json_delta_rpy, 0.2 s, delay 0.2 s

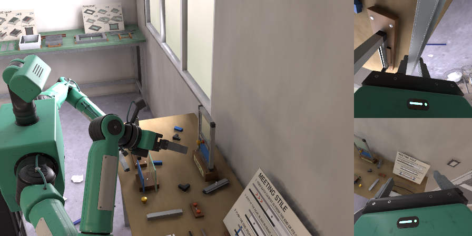R 472 -368 635, 83 17 -54, 41 -84 36, 110. L 392 450 69, 10 42 -90, -98 -13 -17, 27. Base. Camera 259 -1249 1253, 22 84 -50, 97 -26 -1

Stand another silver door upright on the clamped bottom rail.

{"right": {"position": {"x": -0.1, "y": 0.3, "z": 0.1}}, "left": {"position": {"x": -7.6, "y": 16.2, "z": 9.8}, "rotation": {"roll": -4.4, "pitch": -8.6, "yaw": 6.3}, "grip": 0.16}}
